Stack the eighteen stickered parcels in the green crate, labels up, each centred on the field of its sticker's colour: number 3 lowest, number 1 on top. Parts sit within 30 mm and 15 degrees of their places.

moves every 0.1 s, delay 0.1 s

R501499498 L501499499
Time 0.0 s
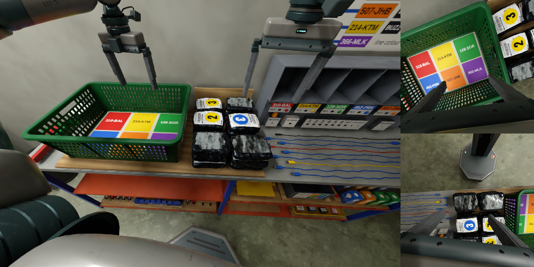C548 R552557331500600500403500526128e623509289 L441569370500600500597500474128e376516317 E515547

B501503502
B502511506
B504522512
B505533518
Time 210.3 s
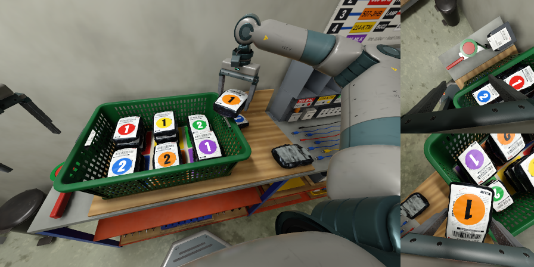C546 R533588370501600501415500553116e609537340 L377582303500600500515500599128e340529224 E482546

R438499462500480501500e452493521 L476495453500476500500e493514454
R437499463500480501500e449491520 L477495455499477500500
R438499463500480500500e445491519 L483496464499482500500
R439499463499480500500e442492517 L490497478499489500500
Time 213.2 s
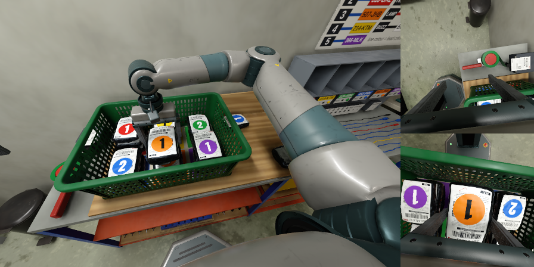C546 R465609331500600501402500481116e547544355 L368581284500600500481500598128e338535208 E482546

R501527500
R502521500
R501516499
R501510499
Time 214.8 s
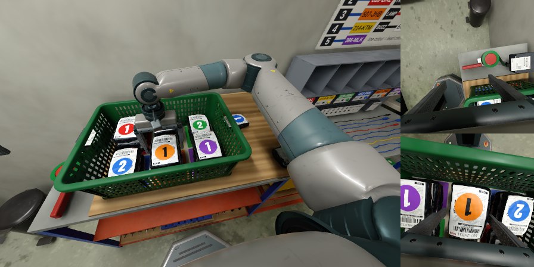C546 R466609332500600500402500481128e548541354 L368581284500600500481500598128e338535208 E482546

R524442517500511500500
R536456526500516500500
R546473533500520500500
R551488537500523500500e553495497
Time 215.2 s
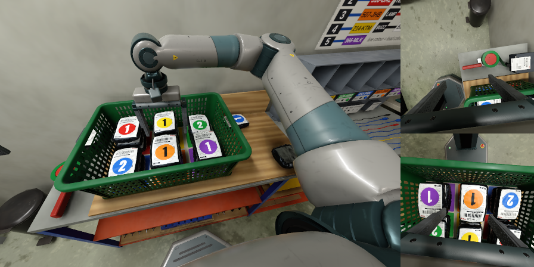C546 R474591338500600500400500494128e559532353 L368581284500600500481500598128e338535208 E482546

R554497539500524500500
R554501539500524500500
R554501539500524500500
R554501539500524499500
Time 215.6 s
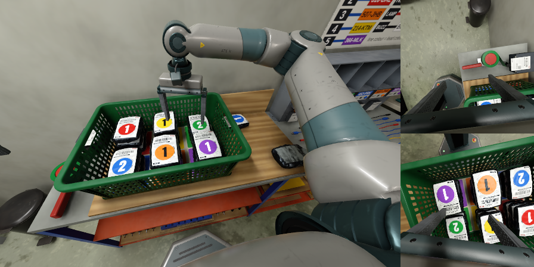C546 R491590351499600500402499521128e578533351 L368581284500600500481500598128e338535208 E482546

R554501540500524499500
R554502540501524499500e543504488
R554502540501524499500
R554501539501524500500
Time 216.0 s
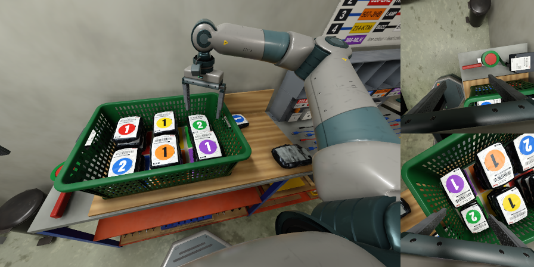C546 R509591365500600500412500548128e593535347 L368581284500600500481500598128e338535207 E482546

R554501539500524500500
R554501539500524500500
R553501540501524500500
R553501539501524499500e523503489
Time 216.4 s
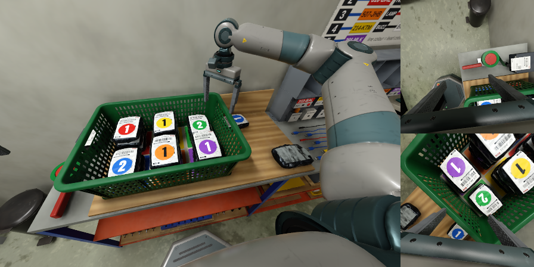C546 R527591378499600499429500571128e604538343 L367581284500600500481500598128e338535208 E482546

R553501539501524499500e521502489
R554502539501524499500e517503491
R553504539501524500500e514505493
R549515536500522500500e511509495
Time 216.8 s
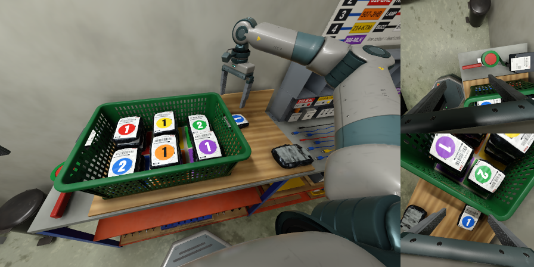C546 R544592392500600500452500588128e611539339 L367581284500600500481500598128e338535208 E482546

R539532529500518500500
R528550519501512499500
R514562510501506499500
R506566504
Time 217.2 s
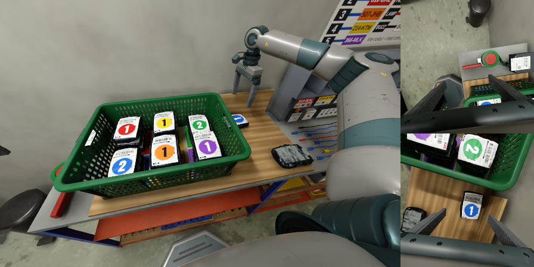C546 R557603401500600499470501595128e614545338 L367581284500600500481500598128e338535208 E482546

R501568500
R501556499
R500535498
hold
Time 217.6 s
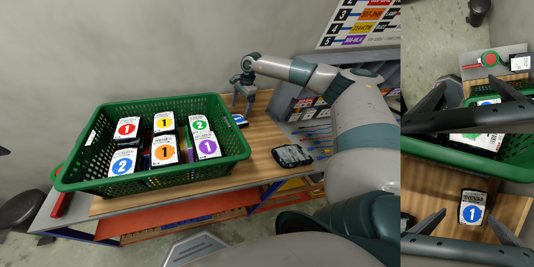C546 R558625402501600500471501596128e615554339 L367581284500600500481500598128e338535207 E482546

hold
hold
hold
hold
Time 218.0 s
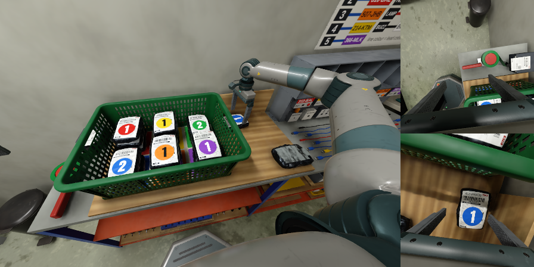C546 R557627401500600500471500596128e615554339 L367581284500600500481500598128e338535207 E482546

hold
hold
R500498499
hold
hold
R500499499
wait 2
R501515504
R501530509500499500500e490512506
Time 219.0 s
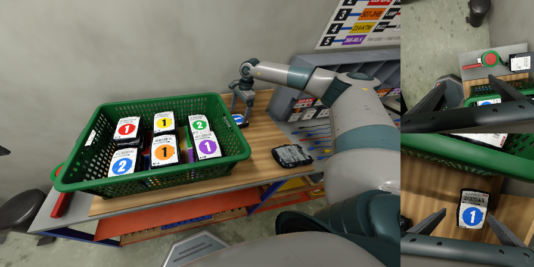C546 R557627402500600500471500596128e615554339 L367581284500600500481500598128e338535208 E482546

R501538509e490513506
R501533504
R502521496
R503508489
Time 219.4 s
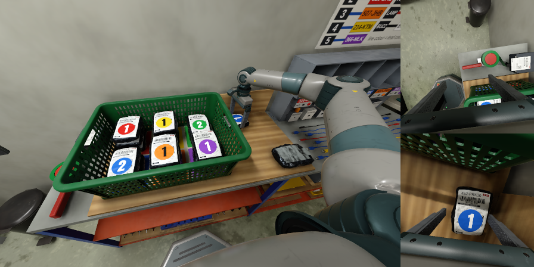C546 R557637404500600500470500595128e613557340 L368580284500600500481500598128e338534207 E482546

R504505483
R505504481
R505497484
R504488489497499500500
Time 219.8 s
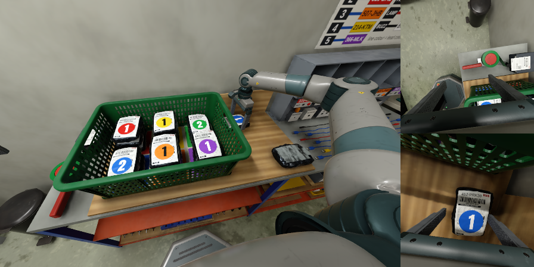C546 R558637400500600502470498595128e617557337 L367580284500600500481500598128e338534208 E482546

R501480497495499506500
R497474506494500513500
R496473512493500519500
R495474513493500520500
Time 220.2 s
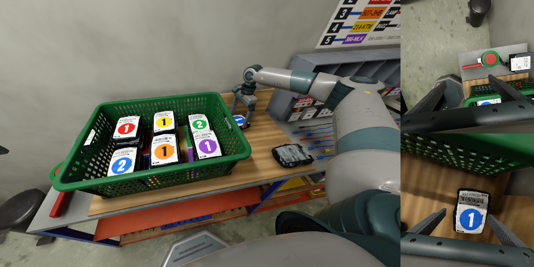C546 R558630401488599496470500595128e618556336 L367580284500600500481500598128e338534208 E482546

R497481510496500515500
hold
hold
hold
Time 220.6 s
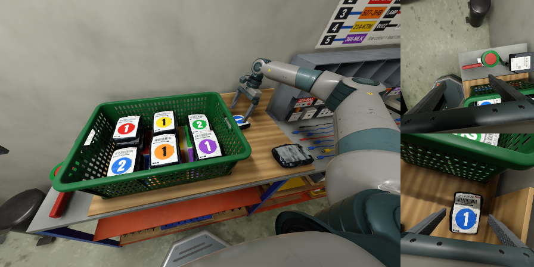C546 R557626403475597492470500595128e618557336 L367580284500600500481500598128e338534208 E482546

R500499499500500500500
hold
R501507499
R502520499500498500500
R502532499
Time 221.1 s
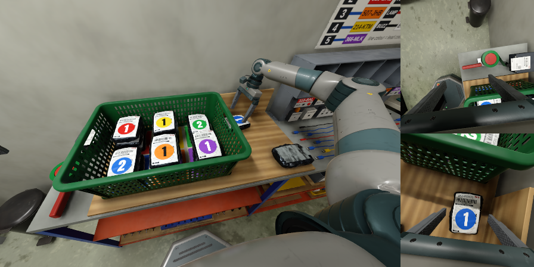C546 R557628404476597492469500595128e618558336 L367580284500600500481500598128e338534208 E482546

R501537499
R501536500
R501532499
R501525499
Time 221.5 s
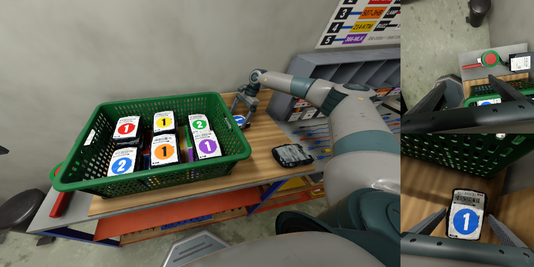C546 R557640403476597492468500595128e617563337 L367580284500600500481500598128e338534208 E482546

hold
hold
R500500499
hold
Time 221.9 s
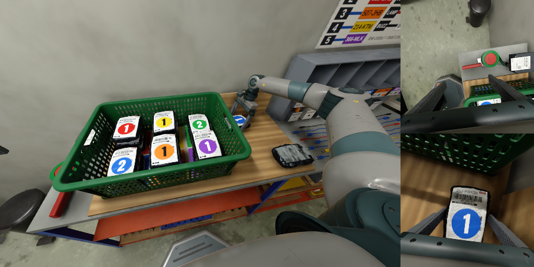C546 R557644403476597492468500595128e617565337 L367580284500600500481500598128e338534208 E482546

hold
R500499499500500500460
R500499499500500500460
R500499499500500500460
R500499500500500500490
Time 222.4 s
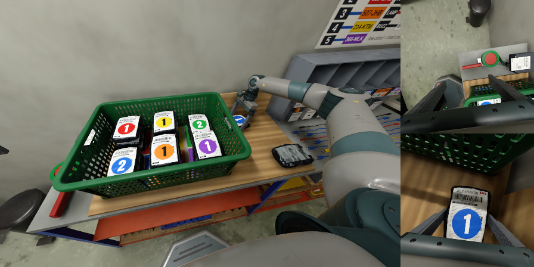C546 R557644403476597492468500595120e617565337 L367580284500600500481500598128e338534208 E482546

R500487500500500500490e497492503
R500466500500500500490
R500444499
R501431498
R501427498
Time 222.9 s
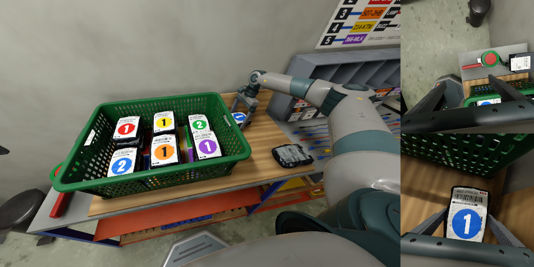C546 R557633403476597492468500595120e618558336 L367580284500600500481500598128e338535207 E482546

R500428499
R499428499
R498429498e493470503
R491432493500503500500
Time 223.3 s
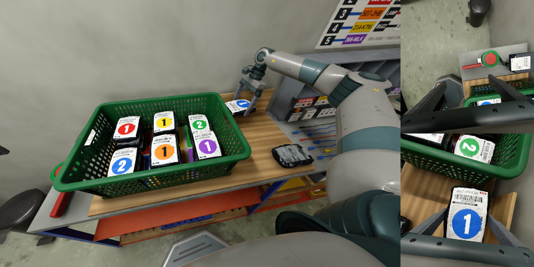C546 R557610403476597492468500595120e618549336 L367580284500600500481500598128e338534207 E482546

R480438487500507500500
R465451478500512500500
R454468471500516500500
R446484466500519500500
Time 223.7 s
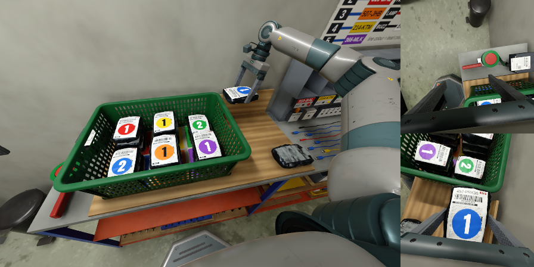C546 R550591399475597494477500597120e617542336 L367580284500600500481500598128e338535208 E482546

R442494464500520501500e491492505
R440497463499521501500e487491507
R440498463499521501500
R441499462499521501500
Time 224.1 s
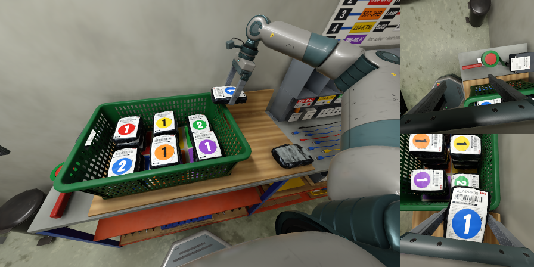C546 R530588388475597501501500600120e613539338 L367580284500600500481500598128e338535208 E482546

R441499463500521501500
R441499463500521501500
R441498463500521501500e463486516
R441498463500521501500e458483516
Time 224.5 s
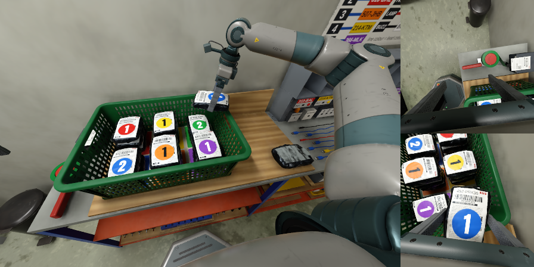C546 R510589376476597507526499597120e604536343 L367580284500600500481500598128e338535208 E482546

R442498463500521501500e452482516
R442499463500521501500e447482515
R442499463500521501500e442482514
R443499463500521501500e438480511
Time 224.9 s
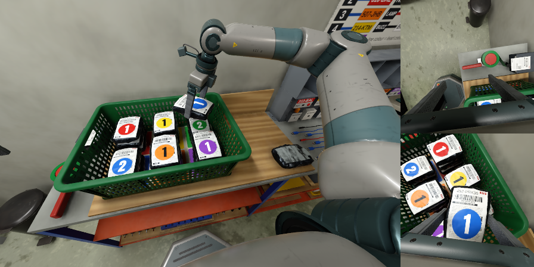C546 R490589364478597513549499587120e587529348 L368581284500600500481500598128e338535208 E482546

R443498462500521501500
R443498462500521501500
R443498463500521500500
R444498463500521500500
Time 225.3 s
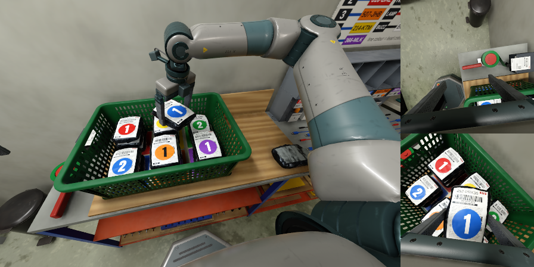C546 R470589351482597518569499572120e564522350 L368581284500600500481500598128e338535208 E482546

R444498463500521501500
R444498462500521501500e425486488
R443498463500521501500e424487483
R443498463500521501500e424488478
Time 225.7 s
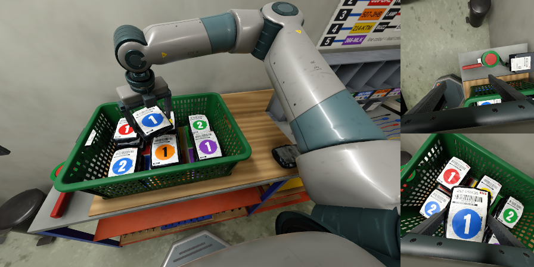C546 R451589339487597522585500553120e538517347 L368581284500600500481500598128e338535208 E482546

R444499463500521501500e425491474
R446505464500520501500
R449516466501519501500
R460532472501515501500
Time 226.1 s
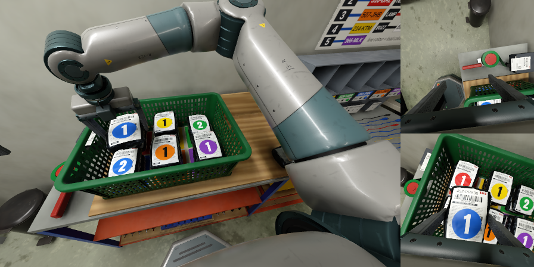C546 R432590328493597524595499531120e514515338 L368581284500600500481500598128e338535208 E482546

R474548481501510501500
R488548490
R497532496
hold
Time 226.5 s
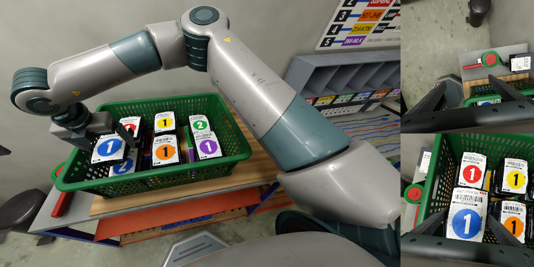C546 R423605322496597525598500519120e504523335 L368581284500600500481500598128e339535208 E482546

hold
hold
hold
R501512500
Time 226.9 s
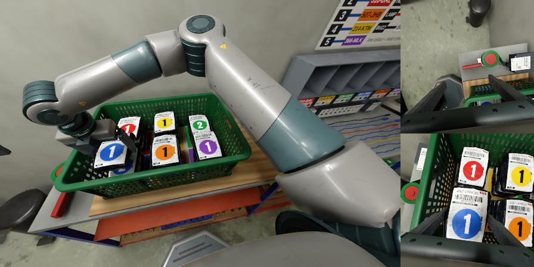C546 R423606321495597525598500519120e503524335 L368581284500600500481500598128e338535208 E482546

R502524500
R502531500
R502527500
R502522499
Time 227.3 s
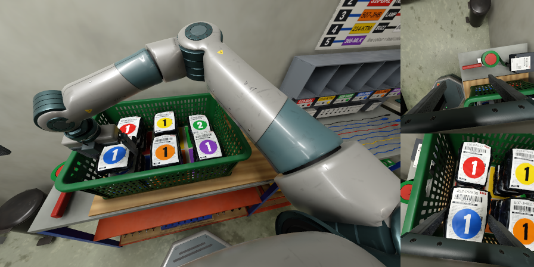C546 R423614322495597525598500519120e502529336 L368581284500600500481500598128e339535208 E482546

R502517498
R502510499
hold
hold
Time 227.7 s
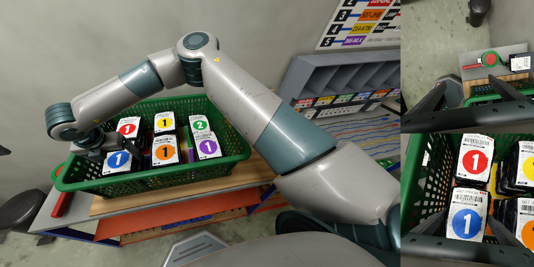C546 R423619322495597526598500519120e501531337 L368581284500600500481500598128e338535208 E482546

hold
R501505499500500500510
hold
hold
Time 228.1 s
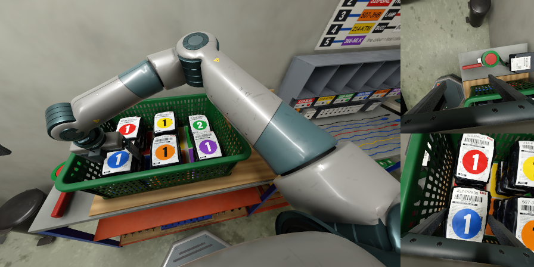C546 R423620321495597525598500519128e501532337 L368581284500600500481500598128e338535208 E482546

hold
R502485499
R502464500
R504444500
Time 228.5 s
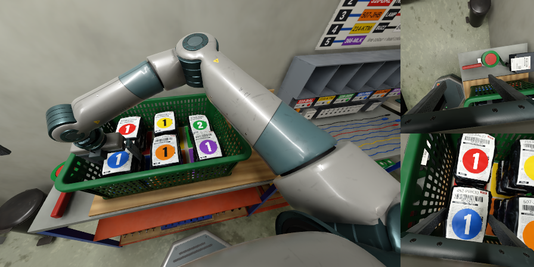C546 R423617321495597525598500519128e502530336 L368581284500600500481500598128e339535208 E482546

R507434501499499500500
R518435501499496500500
R533443503498492499500
R549458504498488499500e550475514
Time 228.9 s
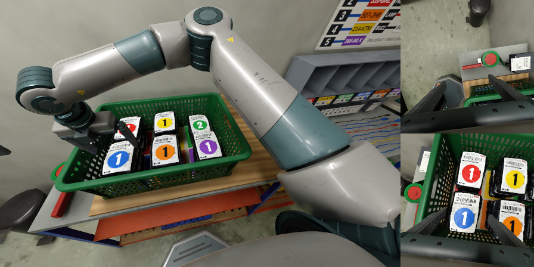C546 R428596322494597524597500523128e510518337 L368581284500600500481500598128e339535208 E482546

R560475506498486499500
R567489507497484499500
R570497507497484499500
R572501507497483498500
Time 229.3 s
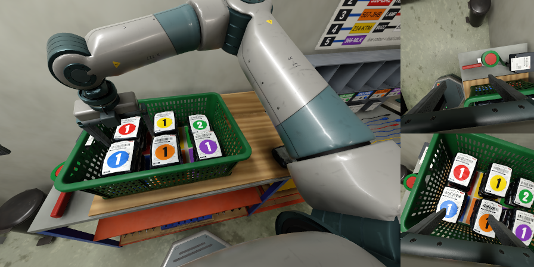C546 R448589324490597521592501540128e532514344 L368580284500600500481500598128e338535208 E482546

R572502506497483498500
R572501506497483497500
R572502506497483497500e574511507
R572502507497484497500
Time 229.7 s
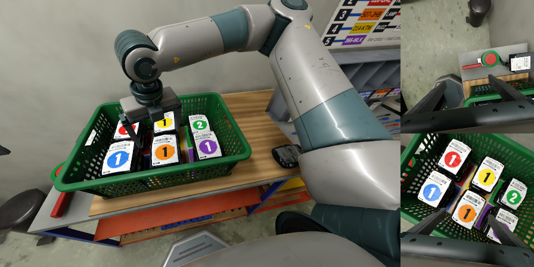C546 R471589327489598516582500557128e557517349 L368581284500600500481500598128e338535208 E482546

R572502507498484498500
R572502507498483498500
R573502506498483497500
R573502506498483497500
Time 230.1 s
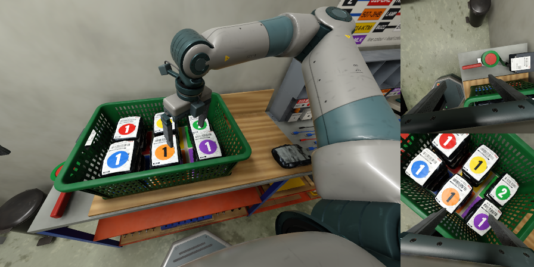C546 R495590329488599511569500572128e584523347 L368581284500600500481500598128e338535208 E482546

R572501507498484497500e576520477
R572501507498483497500e575519471
R572501507498483497500
R573501506498483496500
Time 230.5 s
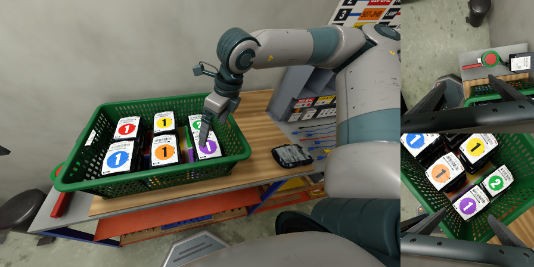C546 R519590332489599507553500585128e611530338 L367581284500600500481500598128e338535208 E482546

R572501507498484496500
R572502507499484496500
R572502507499484497500
R572501507499483497500
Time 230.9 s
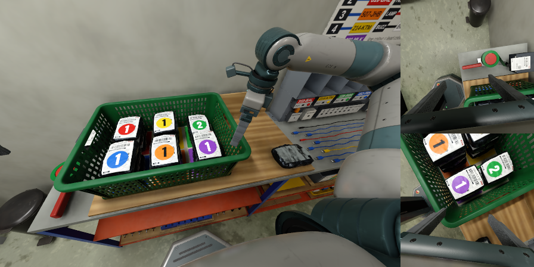C546 R543591334491600504536500593128e632539323 L367581284500600500481500598128e338535208 E482546

R572501507499483496500e547520450
R572501508499483496500
R572501508500484496500
R572501508500484496500
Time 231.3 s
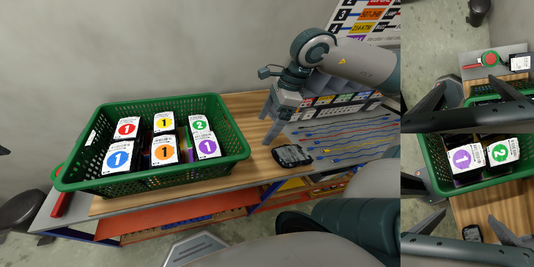C546 R567592337493600501516500599128e647546305 L367581284500600500481500598128e338535208 E482546

R572501508500484496500
R572503508500484496500
R571506508500484496500
R567517508500485496500
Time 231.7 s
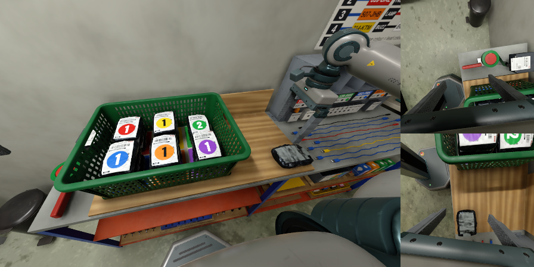C546 R590593340496600500497500600128e656552289 L367581285500600500481500598128e337535208 E482546

R560531507501486496500
R547546506501489497500e511514466
R532557504501493498500e507512473
R518565502501496498500e504509482
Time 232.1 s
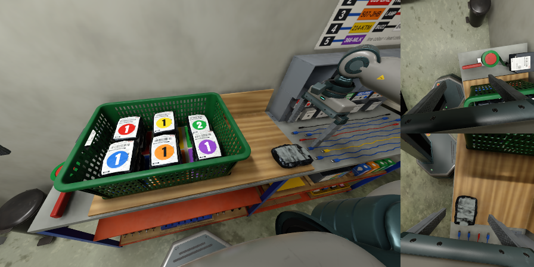C546 R608605342499600500483500599128e660556277 L367580285500600500481500598128e337535208 E482546

R508568501e502505489
R503558499e501502495
R501536499e500502498
hold
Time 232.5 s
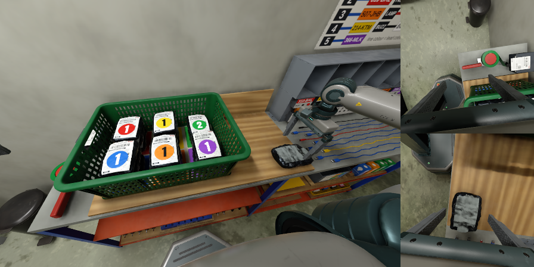C546 R610626342500600500481500598128e661558274 L367580285500600500481500598128e337535208 E482546

hold
hold
hold
R501514499
R503528498
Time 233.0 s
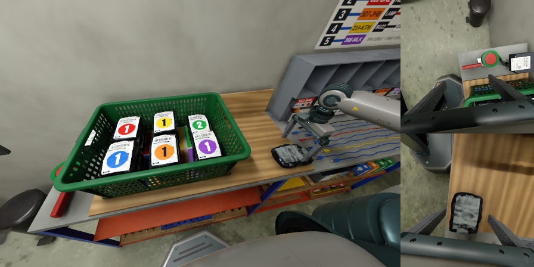C546 R610627342500600500482500598128e661558274 L367580285500600500481500598128e337535208 E482546

R503538498
R502538498
R500535499
R500531499
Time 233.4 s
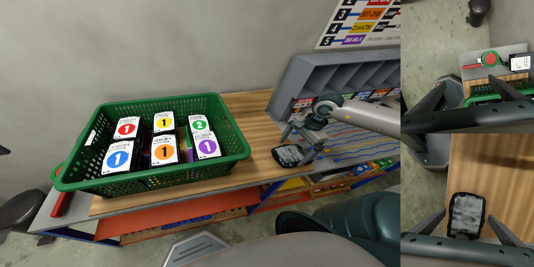C546 R610639342500600500482500598128e661558275 L367580285500600500481500598128e337535208 E482546

R500520499
R500510499
hold
hold
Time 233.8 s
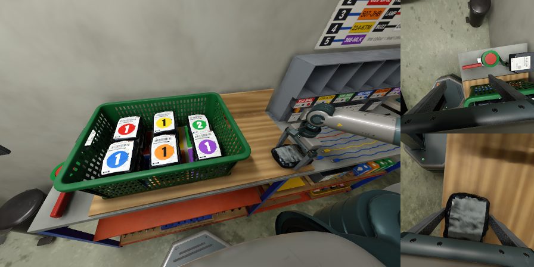C546 R610646342500600500482500598128e660558276 L367580285500600500481500598128e337535208 E482546

hold
R500499499500500500460
R500499499500500500460
R500499499500500500490
